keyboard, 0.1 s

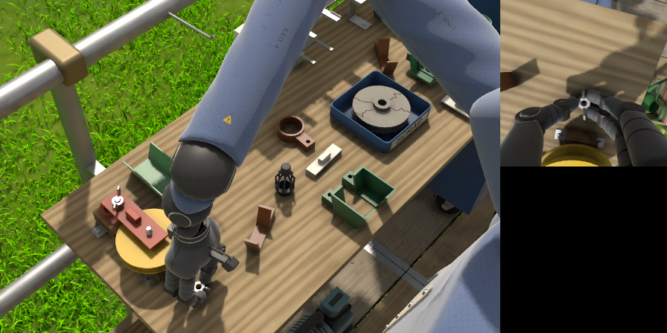R -94 1044 550, 0 100 0, -57 0 -82, 11, tips 0 -20 176, 15 14 177, -15 13 178. Camera 1066, 0 79 62, 100 0 0

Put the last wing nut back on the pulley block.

> r3 w1 x11
